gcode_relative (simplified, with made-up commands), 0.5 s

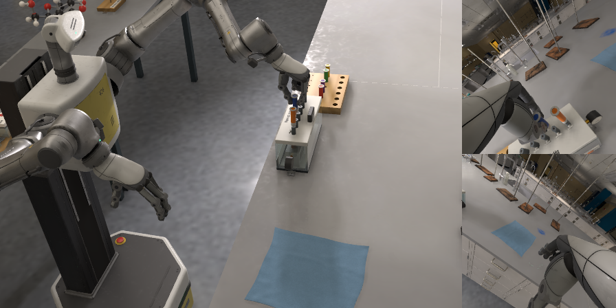R 520 -499 303, 0 0 -100, 100 0 0, 104, tips 9 -10 133, 25 112 135, 7 113 135, -11 113 131. L 749 105 214, 0 0 -100, -100 0 0, 1, tips 16 -38 133, 18 -62 135, 7 -48 68, -11 -46 60. Base. Camera 1076 -1348 1184, -28 74 -61, 95 28 -9

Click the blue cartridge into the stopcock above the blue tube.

T2 G91 G1 X0.3 Y-6.2 Z-10.6 A0.0 B0.0 C0.0 S0.2
